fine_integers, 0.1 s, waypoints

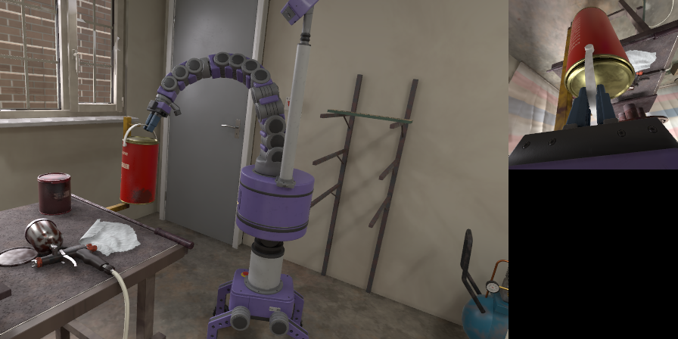R 588 73 1121, 29 41 -87, -81 58 0, 15. Base. Camera 58 1486 1351, 4 -97 -24, -99 -6 11
58791,7282,112081,-12154,23636,3258,1537,0,0,0

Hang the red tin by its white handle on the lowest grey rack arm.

58771,7342,112081,-12154,23706,3263,107,-2,2,0
